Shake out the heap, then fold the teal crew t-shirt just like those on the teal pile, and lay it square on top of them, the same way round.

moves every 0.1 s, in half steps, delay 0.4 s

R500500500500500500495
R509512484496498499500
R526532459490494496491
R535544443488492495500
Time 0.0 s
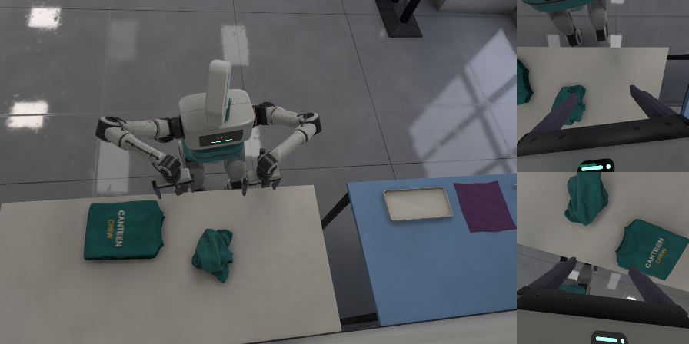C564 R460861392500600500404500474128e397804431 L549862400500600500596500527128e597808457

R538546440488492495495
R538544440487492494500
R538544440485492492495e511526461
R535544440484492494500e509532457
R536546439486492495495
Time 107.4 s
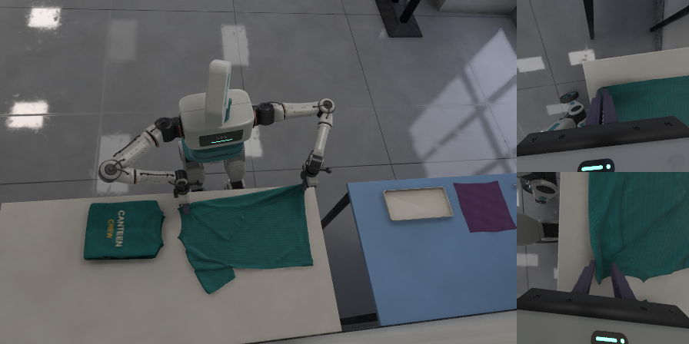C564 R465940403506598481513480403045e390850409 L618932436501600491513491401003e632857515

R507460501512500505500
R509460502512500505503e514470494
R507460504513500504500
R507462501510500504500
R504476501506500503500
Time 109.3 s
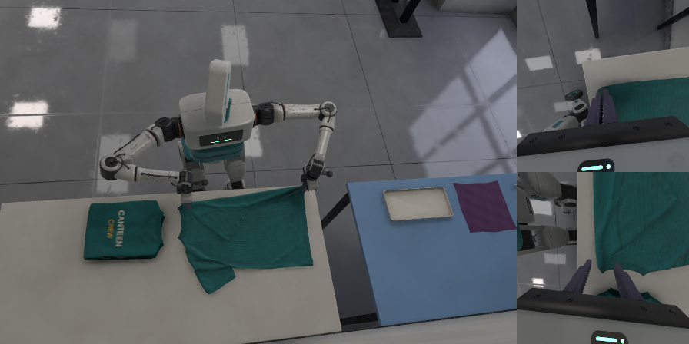C564 R469922405500600500499500400055e396840407 L618933433499600504513504401003e634851500

R511506494500534500500e515494492 L497520476529500504500
R512506492500534500500e515492492 L499526477530500503500
R512506492500532500500 L500526476530500503500
R512508495500532500500 L499524475530500503500
R512508495500532500500 L500522476527500503508
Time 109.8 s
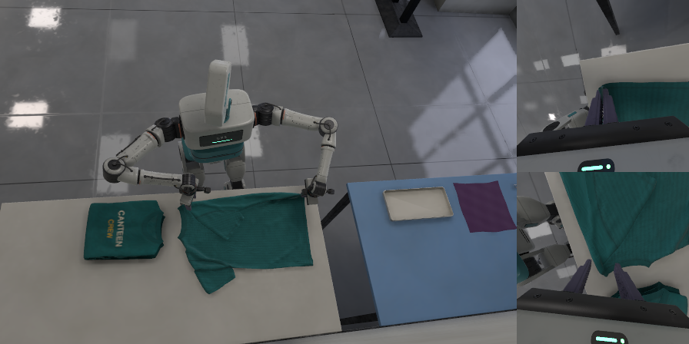C564 R472923404500600500467500405055e399839404 L618934426496594533512533406003e628847472

R512512495499532499500 L501514484514500502500
R512516495499532499500 L500504494503500500519
R511516497500532500500
R511516497500530500500 L503498497499500499515
R510516495500528500500e514498494 L504488487496500499500
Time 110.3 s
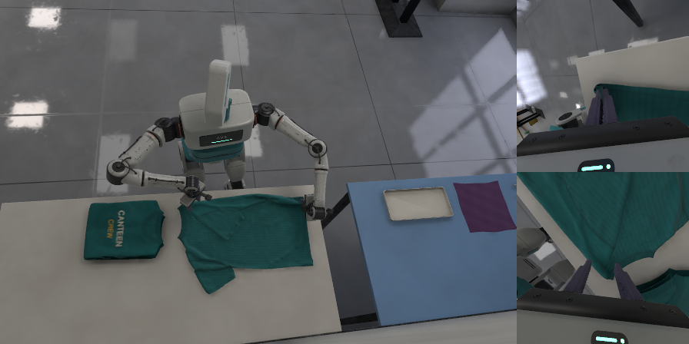C564 R476925402500600500439500420055e403839402 L617940420492582557510558419003e615856450

R508516497500526500500 L504478477493500499504
R507514498500524500500 L504472471493500499500
R507514498500522500500 L504472469493500499504
R508514497500524500500 L504472469493500499500
R508516497500524500500 L504472471491498498505
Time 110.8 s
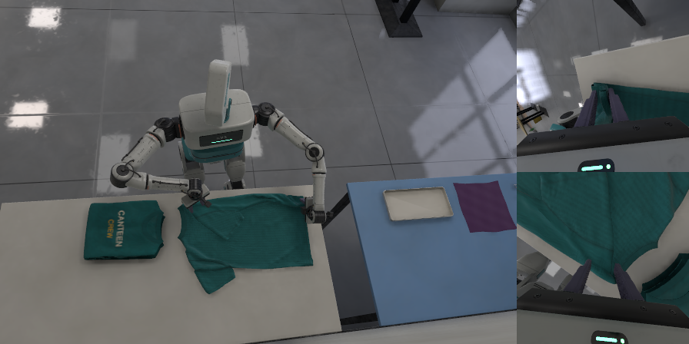C564 R479930401500600500419500441055e407840400 L617939417493583556510556418030e615855449

R505516497500524500500 L500466476483494495500
R504516498500524500503 L499458480474488493505
R503516500499524499500 L498454482471486490500
R501516499499524499505 L497454479471486490505
R503516497501522499500 L497454479471486493500e524460551
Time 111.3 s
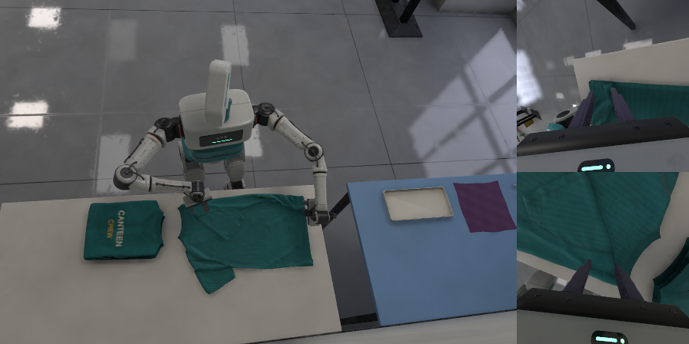C564 R481934400500600500409500459055e410842398 L618932410493586550512550414040e613852448

R503514497501522499500 L498458482474486493500
R501508499500514500500 L499474489483492495500
hold
hold
R500500500
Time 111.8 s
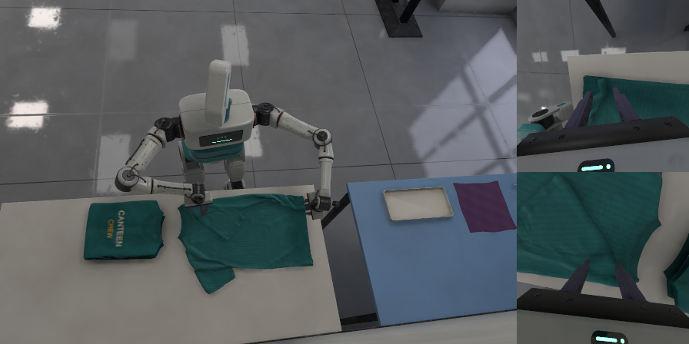C564 R482939399500600500401500483060e411845397 L618918404497597522527522406050e622839464

L499500501
R500504500
R500510500
R500512500
R500512500
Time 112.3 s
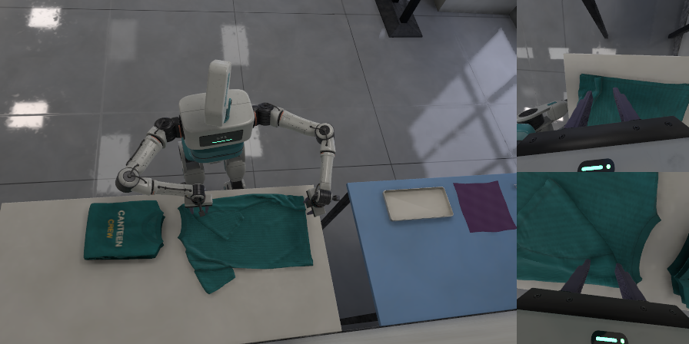C564 R482939399500600500401500487060e411845397 L618916403498599517530517406050e623838466

R500512500e504498498
R500512500
R500510500
R500512500
R500512500
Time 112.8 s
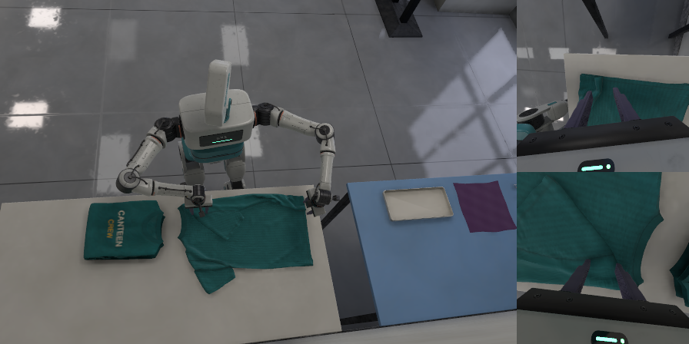C564 R482942399500600500401500487060e412846397 L618916403498598517530517406050e623838466

R500512500
R500500500
hold
hold
hold
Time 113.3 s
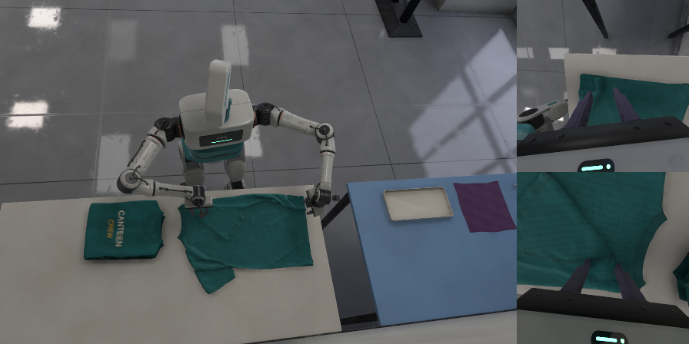C564 R482944399500600500401500487060e413847396 L618916403498599517530517406050e623838466

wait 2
R499498501
R500496503
R499498510
R497498519
R494500522
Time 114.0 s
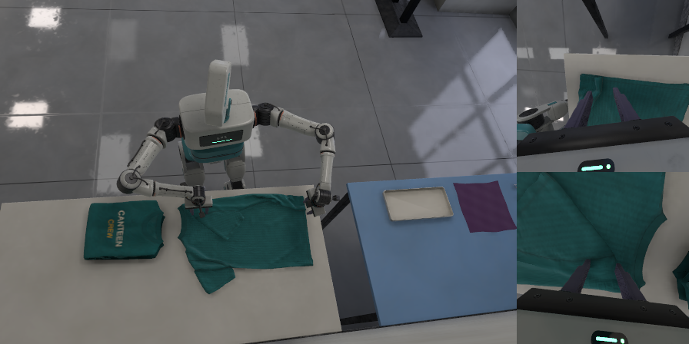C564 R482944399500600500401500487060e412847396 L618916403498598517530517406050e623839466

R494500522
R494500522
R494500522
R496500523
R495500520
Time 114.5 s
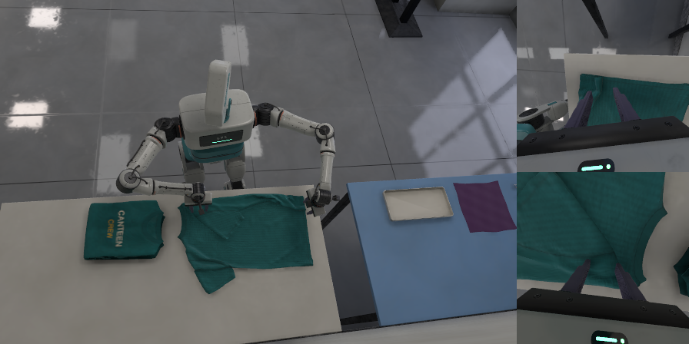C564 R481943404500600500401500487060e412847397 L618916403498598517530517406050e623839466

R496500513
hold
hold
hold
hold
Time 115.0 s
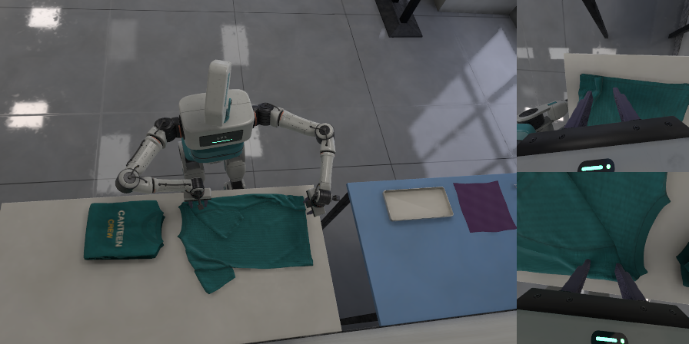C564 R479943409500600500401500487060e411847397 L618916403498598517530517406050e623839466

R498500509
R495500517
R495500520
R495500520
R495500520e506494500
R494500522
R494500522
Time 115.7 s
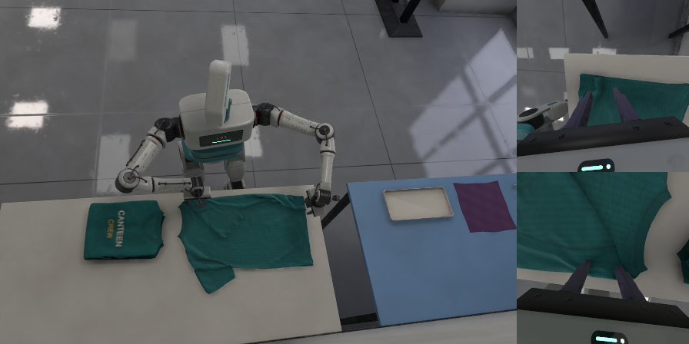C564 R479943412500600500401500487060e411847397 L618916403498598517530517406050e623839466

R494500522
R497494519
R498486517
R500480508
R503478500
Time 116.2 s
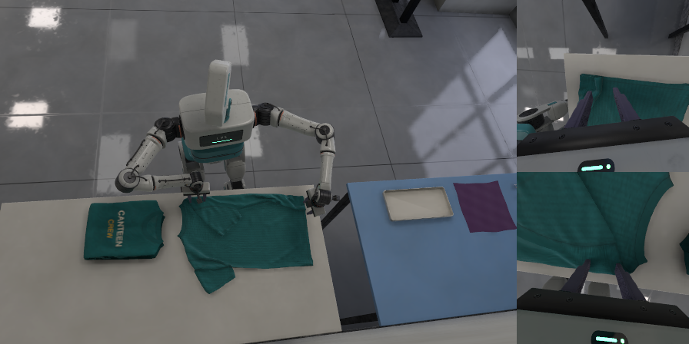C564 R477943417500600500401500487060e411847397 L618916403498598517530517406050e623838466

R504478498
R503478497
R503478497
R503478497
R504478496
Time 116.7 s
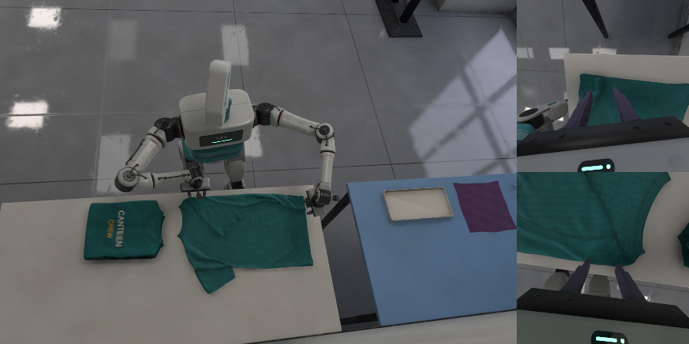C564 R477939420500600500401500487060e410844398 L618916403498598517530517406050e623838466

R503476497
R501476496
R503480497
R501488499
hold
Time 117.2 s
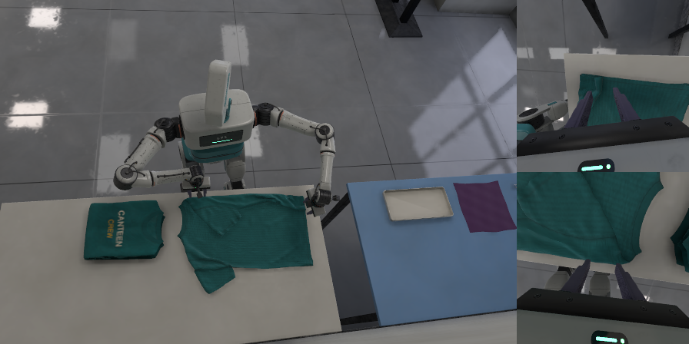C564 R478932419500600500401500487060e409841399 L618916403498598517530517406050e623838466

hold
hold
B500500502
B498500509
B497500518
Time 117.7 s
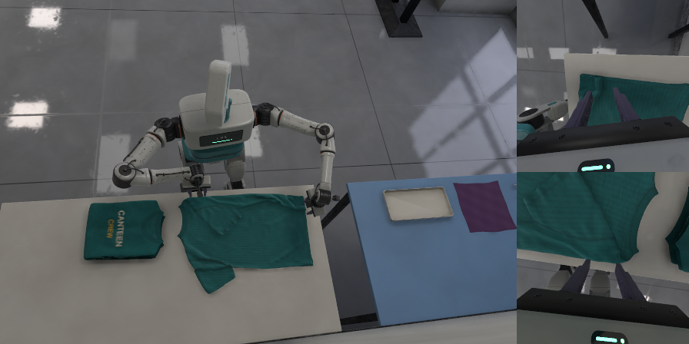C564 R478929418500600500401500487060e409839399 L618916403498598517530517406050e623838466

R501500501 B495500528
L501500501 B493500538
B491500546
L502500504 B490499554
B490499560
R501500499 B489499566
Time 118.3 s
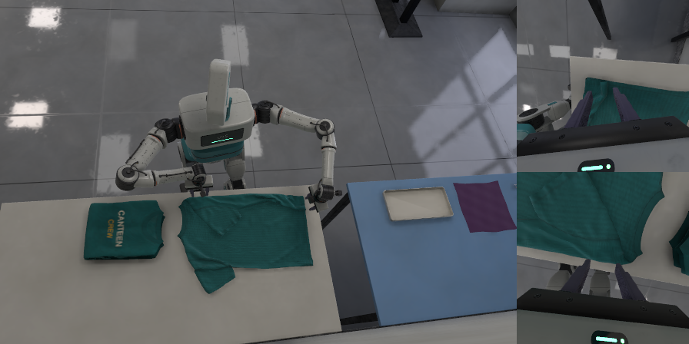C564 R483929419500600500402500480060e417839395 L623916413497598517536517408050e625838478

R503500500 B487499571
B486499575
B486499578
B486499579
L500500500 B486499579
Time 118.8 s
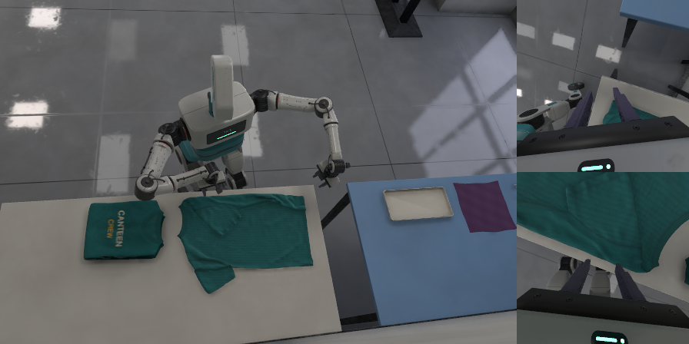C564 R499929424500600500409500459060e441839385 L637916450493598516556517419050e623839516

B487499578
B487499576
B487499572
B488499567
B489500562
